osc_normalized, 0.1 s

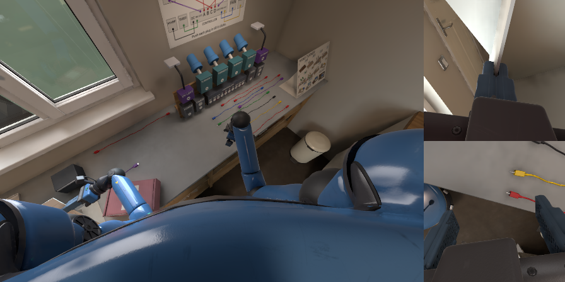R 476 -183 194, 24 0 -97, 83 -51 21, 94. L 232 603 202, -50 87 -2, -76 -43 50, 4. Base. Camera 96 -10 875, 47 -8 -88, -16 -99 0

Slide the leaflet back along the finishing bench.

[0.000, 0.000, 0.000, 0.000, 0.000, 0.000, -1.00, 0.000, 0.000, 0.000, 0.000, 0.000, 0.000, 0.43, 0.000, 0.000, 0.000]
